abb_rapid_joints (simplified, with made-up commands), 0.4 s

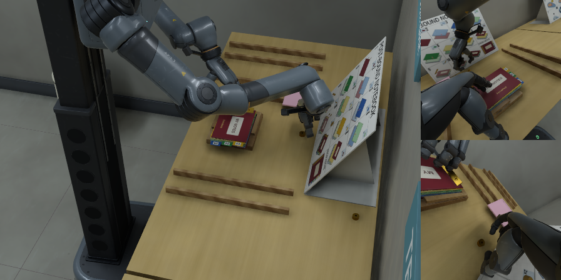R joints 44 21 -55 67 81 -59 -69, 563 11 35, 9 2 -100, -20 98 0, 22, tips 17 19 108, 26 73 109, 6 44 75, -13 40 66. L joints -22 35 -51 132 -2 -56 44, 290 33 77, -19 -27 -94, -95 30 10, 96, tips 17 12 122, 29 -105 124, 6 -107 125, -18 -106 120. Torso joints 825. Base. Camera 552 -1443 1288, -14 73 -67, 98 17 -2
T_ROB_R: MoveAbsJ [44.4,20.8,-54.5,66.8,80.6,-58.5,-69.2], v10, fine, tool0;
T_ROB_R: g_MoveTo 22.2;
T_ROB_R: Set_thumb [17.5,19.4,108.0];
T_ROB_R: Set_index [26.3,72.6,109.3];
T_ROB_R: Set_middle [5.6,43.7,74.9];
T_ROB_R: Set_ring [-13.1,40.1,66.3];
T_ROB_L: MoveAbsJ [-21.9,35.2,-51.0,132.0,-2.1,-55.9,43.9], v10, fine, tool0;
T_ROB_L: g_MoveTo 96.0;
T_ROB_L: Set_thumb [17.2,12.0,121.7];
T_ROB_L: Set_index [29.0,-105.2,123.8];
T_ROB_L: Set_middle [5.6,-106.5,124.8];
T_ROB_L: Set_ring [-18.0,-106.5,120.4];
Set_torso [825.3];
Set_base [0.0,0.0,0.0];

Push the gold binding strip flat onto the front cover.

T_ROB_R: g_MoveTo 22.7;
T_ROB_R: Set_thumb [17.4,19.4,107.9];
T_ROB_R: Set_index [25.9,72.7,109.2];
T_ROB_R: Set_middle [5.6,43.7,75.0];
T_ROB_R: Set_ring [-13.3,40.0,65.7];
T_ROB_L: MoveAbsJ [-22.1,35.6,-50.5,132.4,-1.7,-56.0,43.9], v20, fine, tool0;
T_ROB_L: Set_thumb [17.0,12.7,122.0];
T_ROB_L: Set_index [28.5,-104.9,123.9];
T_ROB_L: Set_middle [5.6,-107.3,124.3];
T_ROB_L: Set_ring [-18.0,-105.6,120.9];
Set_base [0.1,0.0,0.0];
